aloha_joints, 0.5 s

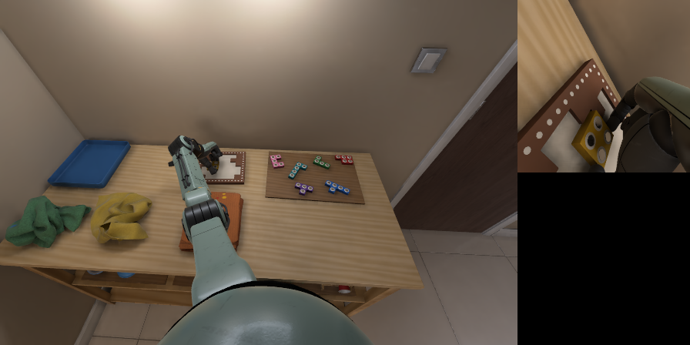R joints -29 49 42 -37 -68 23, 796 253 19, 2 -43 -90, 100 7 -2, 32, tips 20 22 135, 21 92 137, 8 54 76, -13 52 67. Torso joints 587. Base. Camera 108 6 765, 66 5 -75, 8 -100 0
[-0.502, 0.860, 0.738, -0.642, -1.186, 0.398, 0.27, 0.020, 0.022, 0.135, 0.021, 0.092, 0.137, 0.008, 0.054, 0.076, -0.013, 0.052, 0.067, 0.587, 0.000, 0.000, 0.000]

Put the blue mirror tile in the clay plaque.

[-0.503, 0.853, 0.803, -0.629, -1.233, 0.369, 0.30, 0.020, 0.020, 0.135, 0.020, 0.092, 0.137, 0.008, 0.053, 0.082, -0.013, 0.050, 0.073, 0.587, 0.000, 0.000, 0.000]
